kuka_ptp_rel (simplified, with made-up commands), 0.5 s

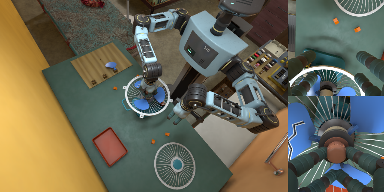R joints 96 13 -90 82 95 -92 -32, 482 5 248, 0 0 -100, -19 98 0, 19, tips 19 -17 130, 19 18 131, -19 5 130, -19 -4 130. L joints 105 50 -86 101 102 -103 -117, 464 211 329, 0 0 -100, 99 17 0, 55, tips 19 35 131, 19 -36 131, -19 -36 131, -19 36 131. Torso joints 717. Base. Camera 781 246 971, -34 -29 -89, -80 59 11

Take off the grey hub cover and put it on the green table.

R: PTP_REL {A1 -1.13, A2 -0.83, A3 1.82, A4 2.63, A5 -1.10, A6 -1.31, A7 -60.15}
R: GRIP(4.1)
L: PTP_REL {A1 -0.02, A2 0.17, A3 0.01, A4 0.32, A5 -0.01, A6 0.07, A7 0.14}
L: GRIP(55.0)
